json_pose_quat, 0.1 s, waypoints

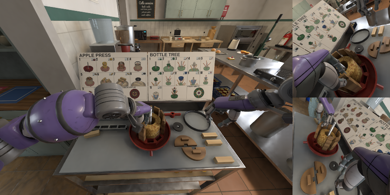R 325 -344 198, 0 0 -100, 82 58 0, 22, tips 15 28 124, 24 65 125, 6 65 125, -10 40 66. L 392 -55 172, 3 2 -100, -67 74 0, 5, tips 16 -36 124, 23 -56 125, 5 -55 125, -10 -43 56. Base. Head -12 38. Camera 137 -18 517, 77 -16 -61, -21 -98 0
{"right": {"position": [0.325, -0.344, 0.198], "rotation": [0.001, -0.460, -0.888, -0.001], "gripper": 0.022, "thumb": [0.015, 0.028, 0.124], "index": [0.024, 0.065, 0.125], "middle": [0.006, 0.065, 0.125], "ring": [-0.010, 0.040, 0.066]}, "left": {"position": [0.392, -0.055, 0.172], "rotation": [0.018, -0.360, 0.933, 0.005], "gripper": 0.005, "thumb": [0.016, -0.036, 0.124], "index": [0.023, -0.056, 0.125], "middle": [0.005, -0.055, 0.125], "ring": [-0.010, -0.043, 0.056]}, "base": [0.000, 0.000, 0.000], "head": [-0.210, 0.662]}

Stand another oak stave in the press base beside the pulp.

{"right": {"rotation": [0.003, -0.453, -0.891, 0.002], "gripper": 0.023, "middle": [0.006, 0.064, 0.125], "ring": [-0.010, 0.041, 0.064]}, "left": {"position": [0.393, -0.055, 0.164], "gripper": 0.000, "thumb": [0.017, -0.055, 0.117], "index": [0.022, -0.047, 0.122], "middle": [0.006, -0.046, 0.121]}, "head": [-0.197, 0.674]}
